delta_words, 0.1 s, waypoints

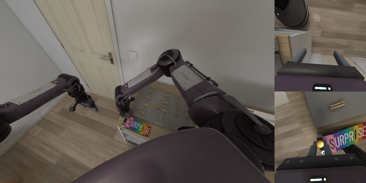R -83 683 291, 0 100 0, 84 0 -54, 22. L -349 618 328, 0 100 0, -94 0 34, 96. Base. Head -26 52. Camera 752, 0 79 62, 100 0 0

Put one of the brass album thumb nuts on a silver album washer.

R down 5 cw 1 close 4 L right 0 B500500500 E502500
